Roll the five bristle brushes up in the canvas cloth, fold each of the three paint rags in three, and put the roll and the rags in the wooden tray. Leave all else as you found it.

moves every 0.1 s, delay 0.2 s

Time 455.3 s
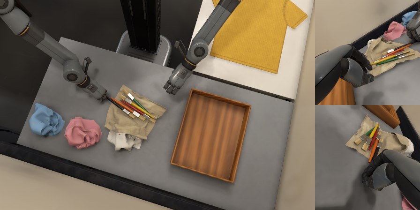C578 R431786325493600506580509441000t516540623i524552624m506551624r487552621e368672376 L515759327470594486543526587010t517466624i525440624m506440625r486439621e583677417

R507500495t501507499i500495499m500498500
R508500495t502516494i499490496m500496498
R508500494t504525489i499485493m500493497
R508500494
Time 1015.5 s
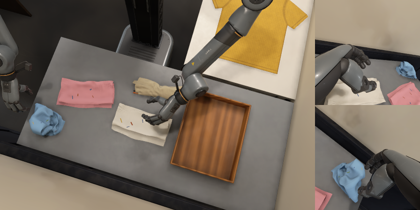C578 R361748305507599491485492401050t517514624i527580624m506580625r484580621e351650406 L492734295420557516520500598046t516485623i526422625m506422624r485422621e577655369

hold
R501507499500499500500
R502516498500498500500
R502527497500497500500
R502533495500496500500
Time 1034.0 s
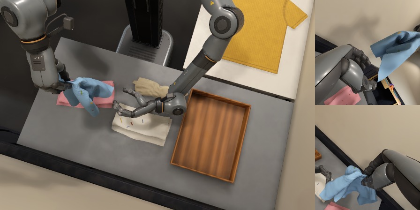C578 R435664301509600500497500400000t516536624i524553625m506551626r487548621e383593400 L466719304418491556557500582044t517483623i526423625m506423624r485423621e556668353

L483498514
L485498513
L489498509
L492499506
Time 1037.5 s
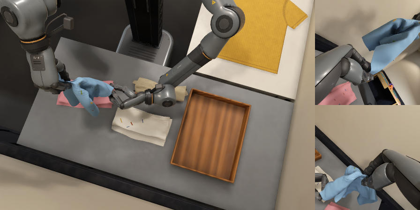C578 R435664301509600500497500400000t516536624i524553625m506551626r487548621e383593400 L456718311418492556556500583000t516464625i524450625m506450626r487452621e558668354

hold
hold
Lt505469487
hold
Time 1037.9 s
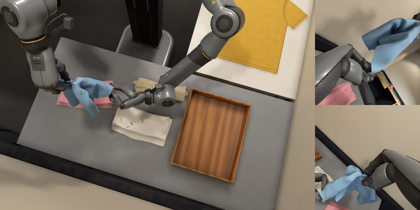C578 R435664301509600500497500400000t516536624i524553625m506551626r487548621e383593400 L456718311418492556556500583000t515464625i524451624m506450625r487452621e558668354

hold
hold
hold
hold
Lt507476489
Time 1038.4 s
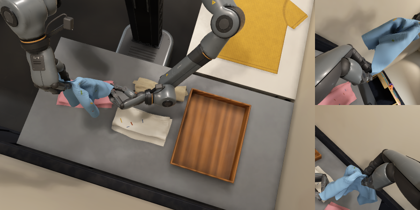C578 R435664301509600500497500400000t516536624i524553625m506551626r487548621e383593400 L456718311418492556556500583000t513463624i524452624m506449626r487452621e558668354

hold
hold
hold
hold
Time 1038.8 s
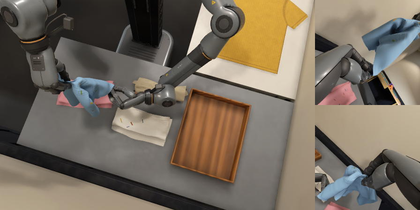C578 R435664301509600500497500400000t516536624i524553625m506551626r487548621e383593400 L456718311418492556556500583000t513458623i523453624m506450626r487452621e558668353

hold
hold
hold
hold
hold
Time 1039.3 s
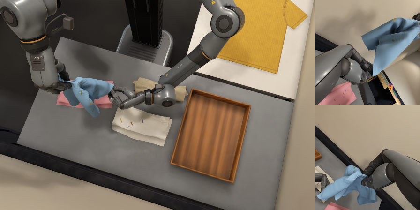C578 R435664301509600500497500400000t516536624i524553625m506551626r487548621e383593400 L456718311418492556556500583000t512457622i523453624m506449626r487452621e558668353

hold
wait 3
R498501501500500499500 L503495498498499498500e503491499
R496503502500500498500 L506489495496497496500
R492507503500501496500 L510483491494495492500
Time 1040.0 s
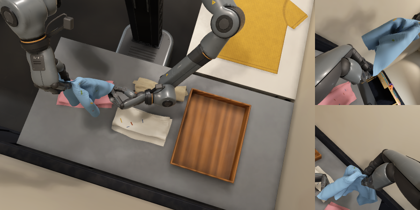C578 R435664301509600500497500400000t516536624i524553625m506551626r487548621e383593400 L456718311418492556556500583000t512457622i523453624m506449626r487452621e558668354

R490509504499502494500 L513477489493493489500
R489510504499502494500 L515475488492493488500
R489511505500502494500 L515474487491493488500
R489510504500501494500 L514475487491493487500
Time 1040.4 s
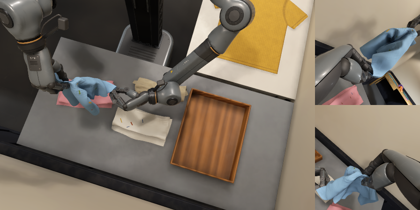C578 R433666302515599499496500400000t516536624i524553625m506551626r487548621e379594402 L460711307414506550550500586000t512457622i523453624m506449626r487452621e564659356

R489510504500501494500 L514475487491492487500
R490511503499502494500 L512476488492493488500
R491511503499502494500 L509477489492493488500
R493510503500502494500e493504504 L503478490492493487500
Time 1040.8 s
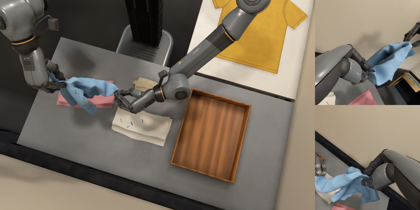C578 R428671303524597499494500400000t516536624i524553625m506551626r487548621e374597404 L467701301412529538540504591000t512456622i523453624m506448626r487452621e572647362

R494511503500502494500e494503503 L499480491493492486500
R495511502499502495500 L498480492493492486500
R495511502499502495500 L497481492493493487500
R495511502499501495500 L497482492493493487500
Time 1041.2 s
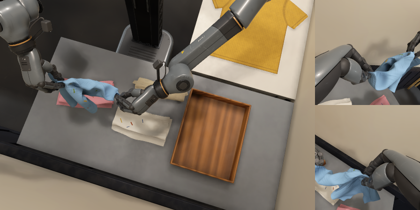C578 R425675304532595497490500400000t516536624i524553625m506551626r487548621e370599405 L469692296416549524531507595000t512456622i523453624m506448626r487452621e575639367

R496511502499501494500 L496481492493493486500
R496511502500502494500 L497481492493492486500
R495511502500502494500 L496481492493492486500
R496511502499502495500 L495483492494493486500
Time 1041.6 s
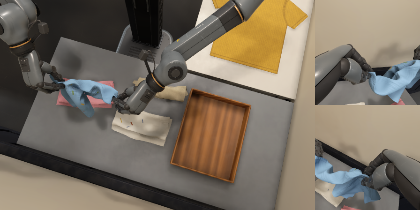C578 R424680305540592495488500401000t516536624i524553625m506551626r487548621e366603406 L468685292427567509522512597000t512456622i523453624m506448626r487452621e576635368

R498512502499503495500 L494484493494495486500
R499512502499503494500 L492486495494496485500
R500512502499503494500e488519502 L490488495494497484500
R501512502499504494500e489521501 L488488496494497484500
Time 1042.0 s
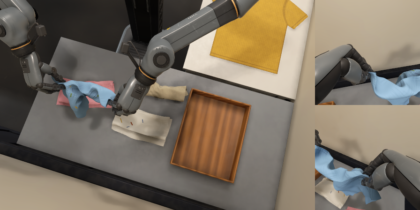C578 R423684306546589493485500401000t516536624i524553625m506551626r487548621e361609406 L467678288440580496516517597000t512456622i523453624m506448626r487452621e573632366

R502511501498504494500e488523501 L488489496495497484500
R502511501498504494500e488524502 L489489496495498484500
R501512501499504494500e489525502 L489489496495498484500
R501512501499504494500 L489489497495498484500
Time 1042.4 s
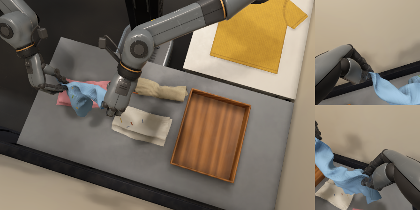C578 R424690306554583488479500402000t516536624i524553625m506551626r487548621e356618407 L463673285464592485516522596000t512456622i523453624m506448626r487452621e566629359

R501511501498504494500 L489489497494498484500
R502511501498503495500 L489491498494500484500
R503510500499503495500 L490493498494502485500
R504509500499504495500m500489494 L491496499493504486500e482492493
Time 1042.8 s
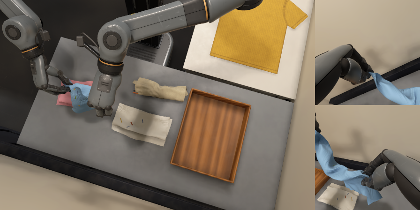C578 R424694306559579484474500404000t516536624i524553625m506551626r487548621e351630408 L459669284485596478518524595000t512456622i523453624m506448626r487452621e555626352

R505509500498504496500 L493498500493506486500
R505508500498503496500 L493497501494507486500
R504508500498504496500 L493498501494507486500
R504509500498504496500 L492499501494507486500
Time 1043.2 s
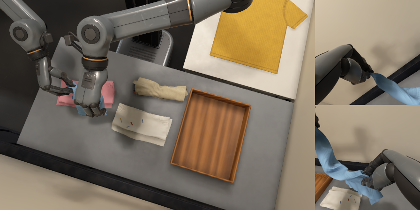C578 R426699306564573478468500405000t516536624i524553625m506551626r487548621e349639408 L455666283507594468530529591000t512455622i523453624m506448627r487452621e548623348

R504509499498503495500 L492498501494507486500
R504509499498503495500 L492499501494507486500
R504508500499504496500 L493499500494506487500
R504506500499503497500 L495498501495505490500
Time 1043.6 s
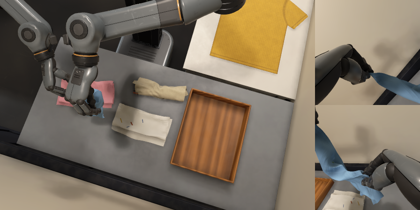C578 R428702306568568472463499407000t516536624i524553625m506551626r487548621e349648409 L452665283523588458546528584000t512455621i523454624m506448627r487452621e542622346

R502504500499502498500 L498499501496503493500
L499500500498502496500i499512494
L500500500
hold
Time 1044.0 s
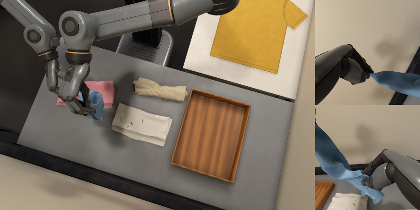C578 R429705305570564468459500409000t516536624i524553625m506551626r487548621e349655410 L450664282533579449557526578000t511455621i523456623m506447627r487452621e538621345

hold
hold
hold
hold
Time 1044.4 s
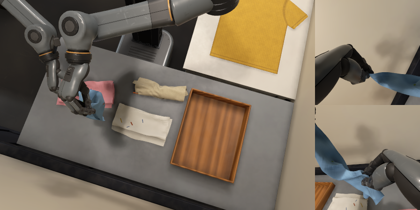C578 R429705305570564468458500409000t516536624i524553625m506551626r487548621e349655410 L450664282534579448557526578000t511454621i523456623m506447627r487452621e538621345

hold
hold
hold
hold
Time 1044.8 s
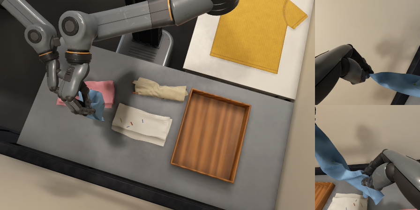C578 R429705305570564468458500409000t516536624i524553625m506551626r487548621e349655410 L450664282534579449557526578000t511454621i523456623m506447627r487452621e538621345

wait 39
R501500500t504525489i499488494m500493495r500502500
R501501499t502509496i500502499m500505499r499508500
R502502498t501491499i502517501m500517499r498519501
R503503498t501485500i502517500r498520500
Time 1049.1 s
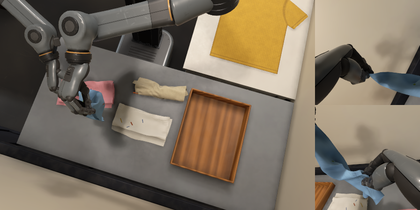C578 R430705305570564468458500409000t516536624i524553625m506551626r487548621e349655410 L450664282534579449557526578000t511454621i523456623m506447627r487452621e538621345

R503503497t500481500i502517499m500516499
R502502497t500490500i501507499m500508500r499508499
R502502498t500497500i500502500
R503503498e502500496
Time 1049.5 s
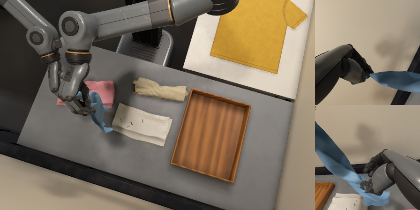C578 R430706304570564468458500409023t517527624i525568625m506566625r486567621e350657408 L450664282534579449557526578000t511454621i523456623m506447627r487452621e538621345

R503503498 Le499497501
R503502497
R502502498
R501502499
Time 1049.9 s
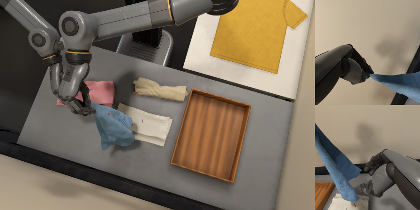C578 R432707303570564468458500409034t517521623i526572625m506572625r485572621e351657407 L450664282534579449557526578000t511454621i523456623m506447627r487452621e538620345

hold
hold
hold
hold
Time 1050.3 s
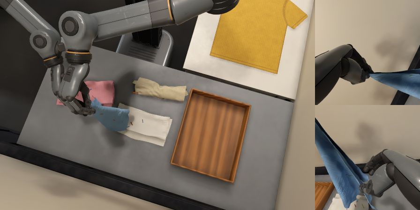C578 R432708302570564468458500409034t517521623i526572625m506572625r485572621e351658406 L450664282534579449557526578000t511454621i523456623m506447627r487452621e538620345

hold
R496499503500501499500t500499500i500501500m500501500r500501500
R490499506499501498500
R483498510498502497500
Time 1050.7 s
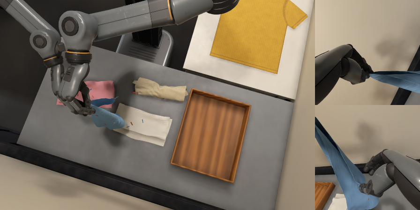C578 R432708302570564468458500409034t517521623i526572625m506572625r485572621e351658406 L450664282534579449557526578000t511454621i523456623m506447627r487452621e538620345

R478497513498503497500
R476499515498504496500
R477502516497504495500
R478509515496505494500e495528534
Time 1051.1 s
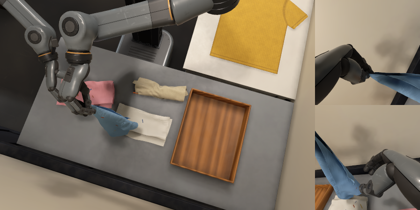C578 R426707306571561465455500411036t517521623i526573625m506573625r485573621e348660414 L450664282534579449557526578000t511454621i523456623m506447627r487452621e538620346

R480515515496506493500e501542538
R480521515496507492500e509552542
R480522515495507492500e516553542
R484519513496506494500e518544536
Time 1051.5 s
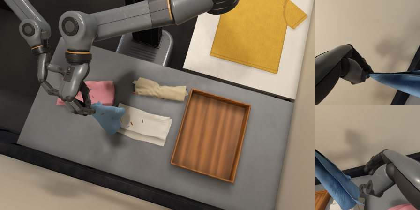C578 R416710312573553456449500414036t517521623i526573625m506573625r485573621e346671428 L450664282534579449557526578000t511454621i523456623m506447627r487452621e538620346

R489513508497505496500e515530524
R495506503
hold
R501501500500500499500
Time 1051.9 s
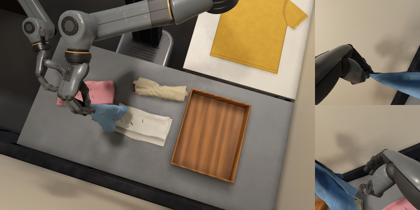C578 R408717317573543447441500419036t517521623i526573625m506573625r485573621e352689443 L450664283534579449557526578000t511454621i523456623m506447627r487452621e538620345

hold
hold
R500499500
hold
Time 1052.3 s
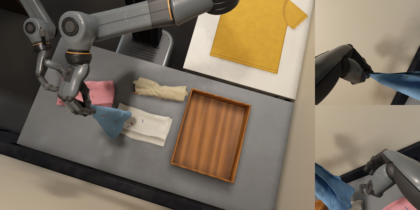C578 R408718317573542446440500420036t517521623i526573625m506573625r485573621e353690444 L450664282534579449557526578000t511454621i523456623m506447627r487452621e538620346

hold
hold
hold
hold
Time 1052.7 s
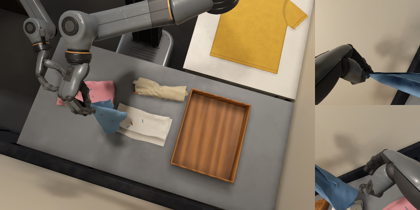C578 R408718317573542446440500420036t517521623i526573625m506573625r485573621e352690444 L450664282534579449557526578000t511454621i523456623m506447627r487452621e538620346

hold
hold
hold
hold
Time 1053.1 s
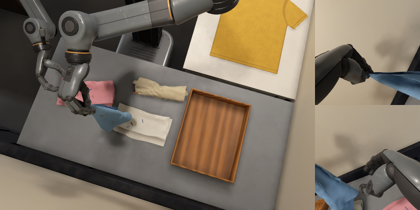C578 R408718317573542446440500420036t517521623i526573625m506573625r485573621e352690444 L450664282534579449557526578000t511454621i523456623m506447627r487452621e538620346

hold
hold
hold
hold
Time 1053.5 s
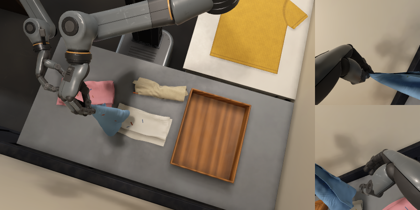C578 R408718317573542446440500420036t517521623i526573625m506573625r485573621e352690444 L450664282534579449557526578000t511454621i523456623m506447627r487452621e538620346

hold
hold
hold
hold
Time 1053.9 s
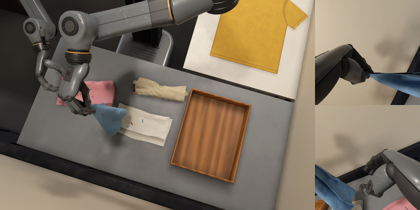C578 R408718317573542446440500420036t517521623i526573625m506573625r485573621e352690444 L450664282534579449557526578000t511454621i523456623m506447627r487452621e538620346

hold
hold
hold
hold
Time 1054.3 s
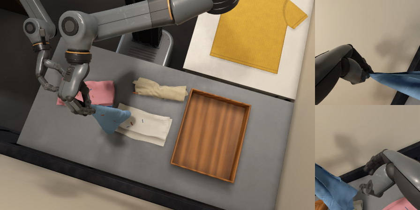C578 R408718317573542446440500420036t517521623i526573625m506573625r485573621e352690444 L450664282534579449557526578000t511454621i523456623m506447627r487452621e538620346

hold
hold
hold
hold
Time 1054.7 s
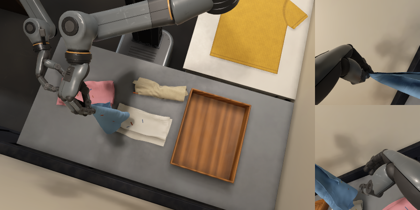C578 R408718317573542446440500420036t517521623i526573625m506573625r485573621e352690444 L450664282534579449557526578000t511454621i523456623m506447627r487452621e538620346

hold
hold
hold
hold
